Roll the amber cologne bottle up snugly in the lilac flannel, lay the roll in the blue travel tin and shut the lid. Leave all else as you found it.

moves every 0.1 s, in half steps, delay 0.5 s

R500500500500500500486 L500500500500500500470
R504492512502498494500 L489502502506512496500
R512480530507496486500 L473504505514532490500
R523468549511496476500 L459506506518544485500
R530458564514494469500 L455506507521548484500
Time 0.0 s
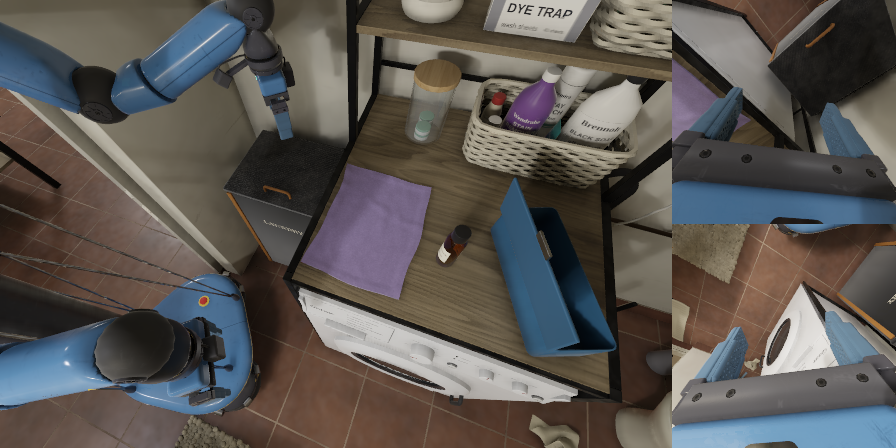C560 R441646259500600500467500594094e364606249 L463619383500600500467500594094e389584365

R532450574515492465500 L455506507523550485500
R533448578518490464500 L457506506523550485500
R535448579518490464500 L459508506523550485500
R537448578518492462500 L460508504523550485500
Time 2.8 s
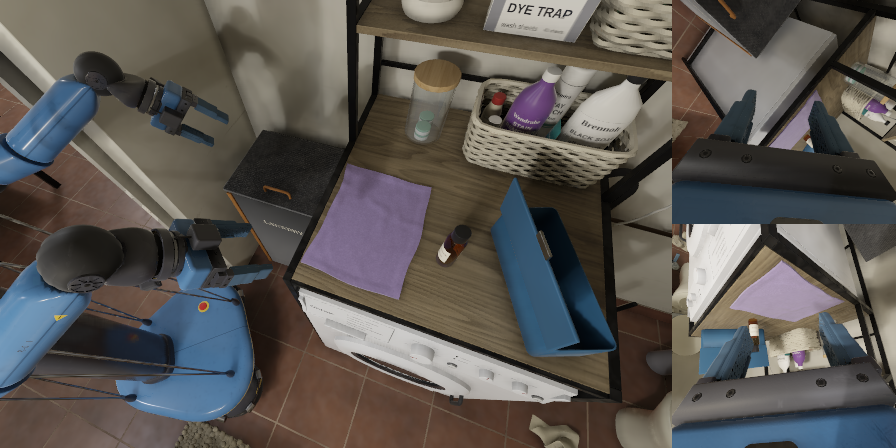C560 R463616300560571536448501586080e364605240 L425624382567573511569433527064e320605338

B499459521
B499465517
B499474513
B499484508
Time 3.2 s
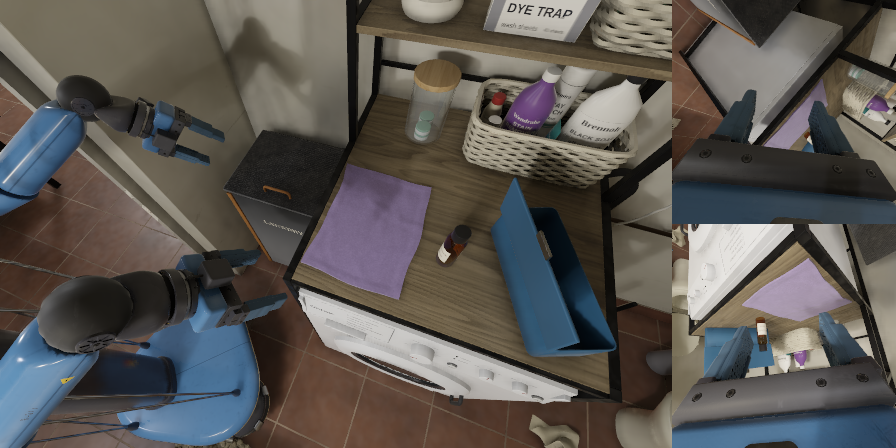C560 R469616288557571541442500582080e374605223 L426624366566573517567433532064e323605317

B500493503
B505494500
B513486500
B521476500
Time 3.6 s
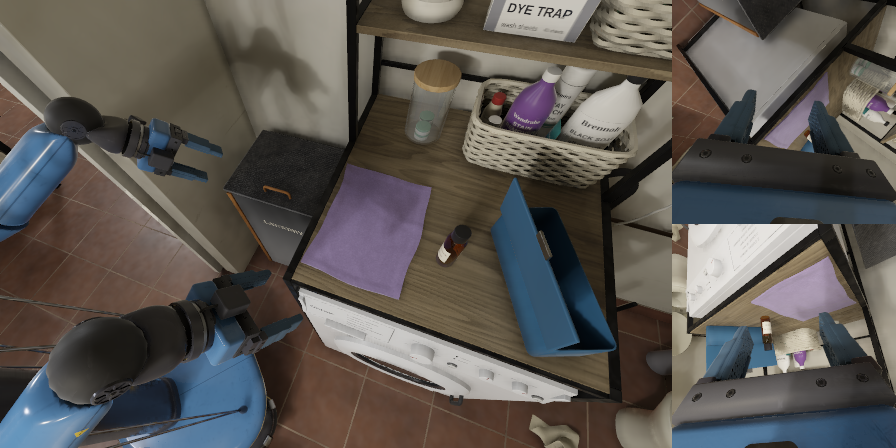C560 R475617279555571544437500578080e385605208 L427624356565573521565433536064e328605299

B529464506
B537447520
B541430534
B541417549
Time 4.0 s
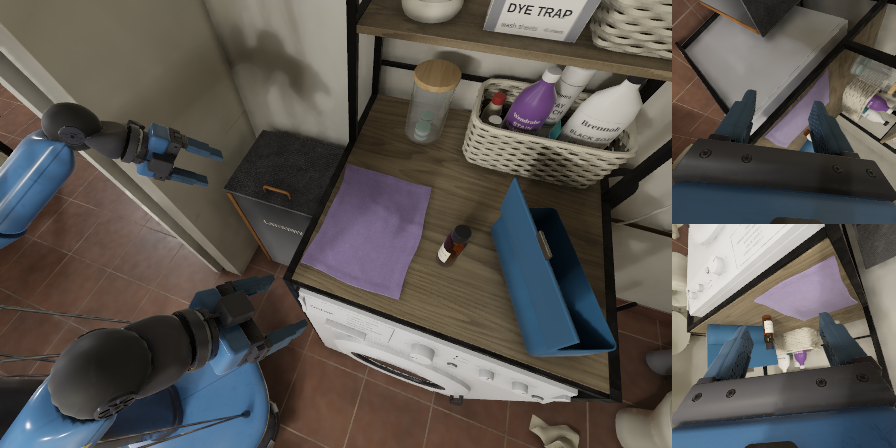C560 R477616278555571544437500577080e388605205 L428624354565573521564433536064e330605295

B539410553
B535414553
B524424546
B513444533
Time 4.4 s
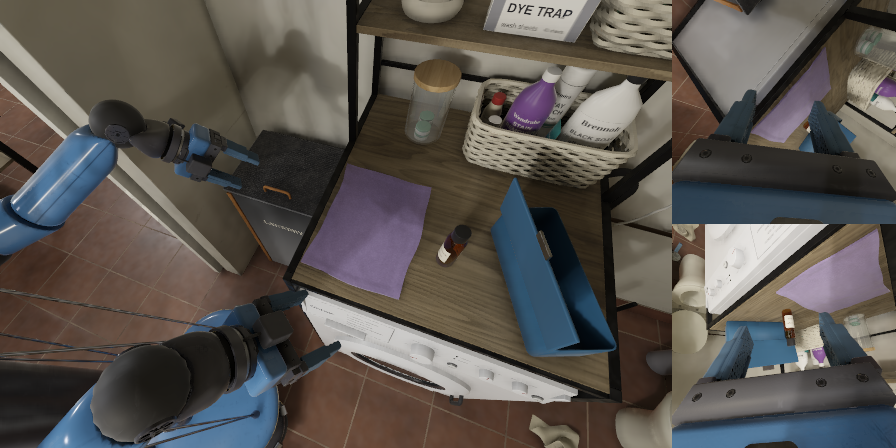C560 R492617271558571539444500583080e394605205 L451624351566573515568433530064e344604300

B504466521
B501484513
R465486510502500492500 B504486518
R460484497 L454506491 B508480527
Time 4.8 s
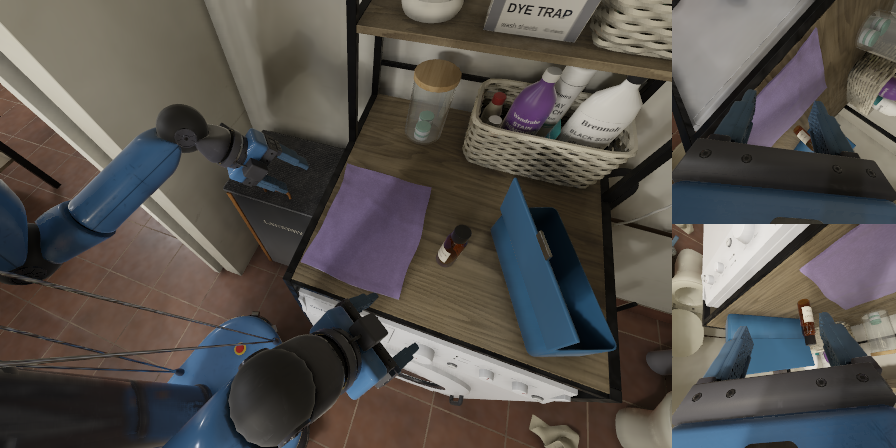C560 R519619270555573541441499580080e411604194 L475626348564575517568435534064e359603287

R453472473507500493500 L445502467 B511473535
R451472454 L442496446500502500500 B511464543
R469486464 L463500458 B513451556
R512504507 L506518499 B516439567
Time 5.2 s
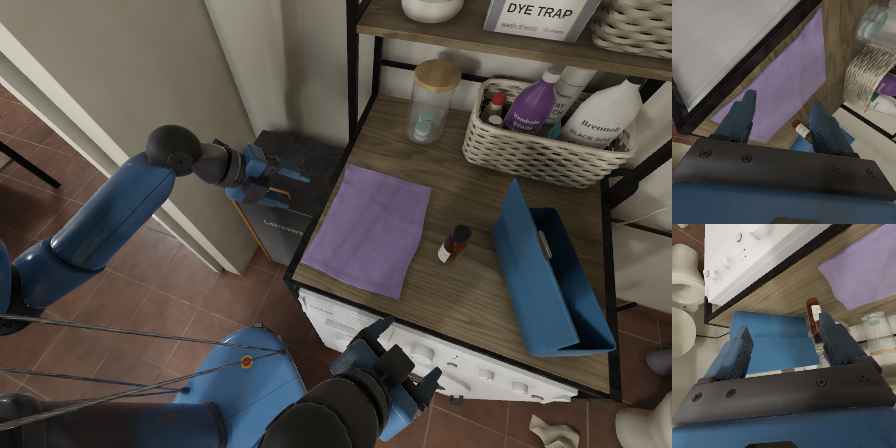C560 R523619262552573544436499577080e420603178 L475624338563574522565434537064e361601268

R550528530 L548528529499500504500 B520439566
R548534533 L551526536 B523441567
R514528520497500503500 L521512524 B524440569
R484510501497500500500 B521441569
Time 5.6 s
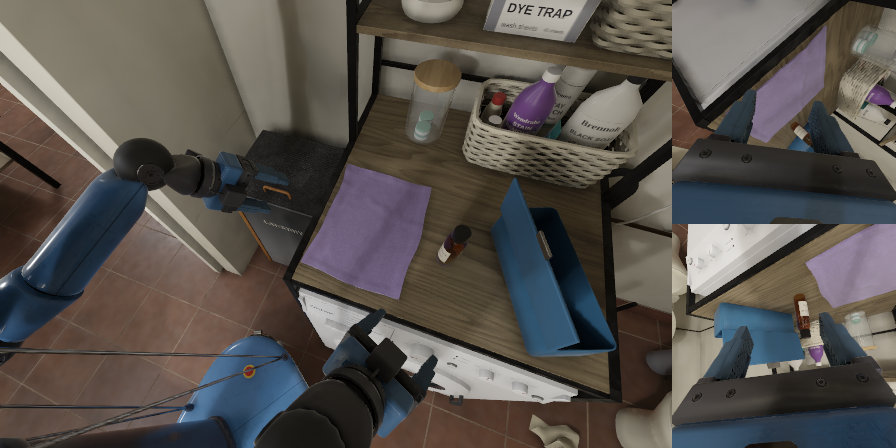C560 R520615265550571551429500570080e434602172 L465623335563573527560432543064e367601256

L470496488 B518444567
R478496486 B516447564
B515449558
R506512503 B514453551
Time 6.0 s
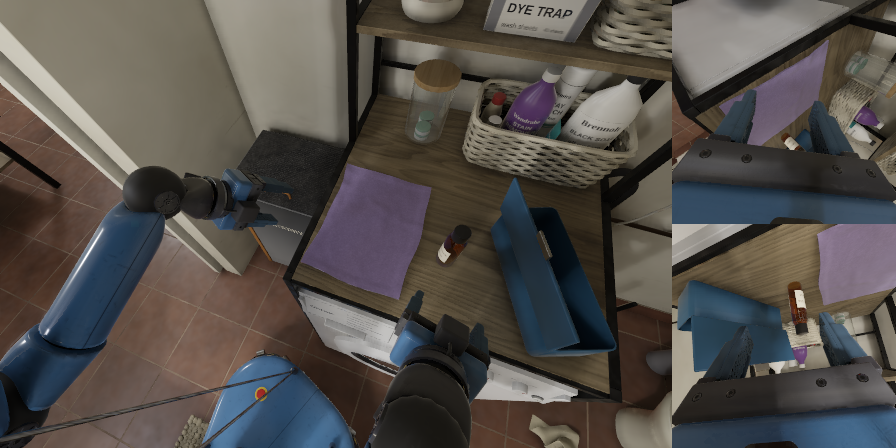C560 R537615274538570561415499553080e469604166 L467624330554574540551433555064e386602234

B513459544
B510468535
B506478525
L480506493501500497500 B503488514
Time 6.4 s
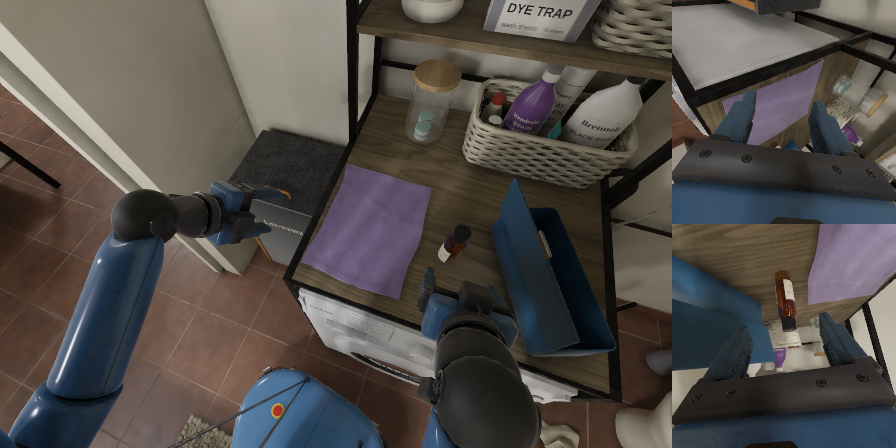C560 R544615286523570567405500532080e502604167 L463623325544573551536433565064e406602216

hold
hold
hold
hold
